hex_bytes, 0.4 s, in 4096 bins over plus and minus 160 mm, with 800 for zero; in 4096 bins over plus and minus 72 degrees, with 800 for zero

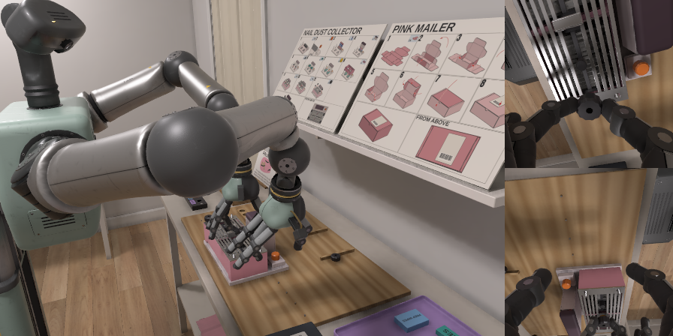R 38 439 739, -9 97 23, -93 1 -38, 74, tips 0 -47 145, 23 102 129, 0 45 146, -23 102 129. L -44 467 896, 0 100 0, 100 0 5, 19, tips 0 20 144, 23 -87 141, 0 -17 146, -23 -78 145. Base. Camera 614, -1 32 95, 100 4 0

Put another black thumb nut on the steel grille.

80080080080080080067580080080080080080080080080080080080064F6A88A580380662EF63800800800800847826800800800800800800800800800
